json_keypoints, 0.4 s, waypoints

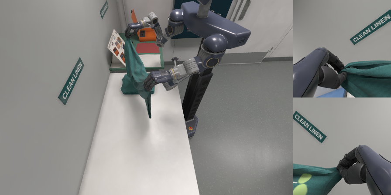R 439 -303 518, 62 3 -79, 79 3 62, 0, tips 15 53 119, 22 55 125, 3 56 125, -13 51 122, -28 53 110. L 475 243 505, 59 -8 -81, -80 12 -59, 0, tips 14 -44 122, 18 -60 126, 4 -59 126, -13 -52 122, -28 -54 109. Base. Camera 626 716 1030, -17 -60 -78, -94 34 -5
{"right": {"points": [364.8, -306.1, 612.4, 430.7, -303.3, 511.6, 446.5, -302.7, 524.0], "thumb": [14.5, 52.9, 119.1], "index": [21.7, 54.7, 124.9], "middle": [3.0, 56.3, 125.0], "ring": [-12.6, 50.7, 122.0], "little": [-27.8, 52.6, 109.6]}, "left": {"points": [404.3, 252.3, 601.6, 466.6, 243.8, 498.9, 482.7, 241.4, 510.9], "thumb": [14.4, -44.0, 121.9], "index": [18.4, -59.7, 125.9], "middle": [4.1, -58.8, 125.6], "ring": [-12.8, -51.9, 121.5], "little": [-27.6, -54.4, 109.1]}, "base": [0.0, 0.0, 0.000]}

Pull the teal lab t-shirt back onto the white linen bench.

{"right": {"points": [367.0, -304.8, 621.7, 435.6, -303.9, 522.8, 451.0, -303.8, 535.5], "thumb": [18.8, 67.2, 110.5], "index": [19.8, 39.5, 117.9], "middle": [4.2, 48.3, 121.0], "ring": [-12.6, 51.1, 122.0], "little": [-27.6, 54.0, 109.6]}, "left": {"points": [377.7, 290.5, 619.8, 445.3, 288.1, 520.1, 460.8, 287.6, 532.7], "thumb": [18.6, -67.0, 110.0], "index": [19.5, -39.9, 118.0], "middle": [4.1, -50.5, 122.1], "ring": [-12.8, -52.7, 121.6], "little": [-27.6, -54.3, 109.1]}, "base": [0.1, 0.2, 0.000]}
